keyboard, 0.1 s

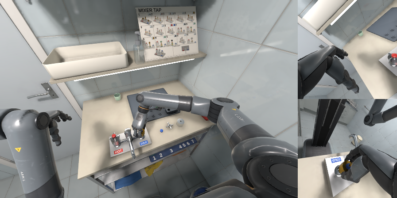R -45 599 351, 0 100 0, -47 0 -88, 34, tips 16 21 123, 26 71 125, 6 71 125, -13 40 63. L -368 409 249, 0 100 0, 26 0 -96, 96, tips 17 13 122, 29 -106 123, 6 -107 125, -18 -107 121. Base. Camera 681, 0 68 73, 100 0 0

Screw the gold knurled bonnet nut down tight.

R> a1 e11 x15
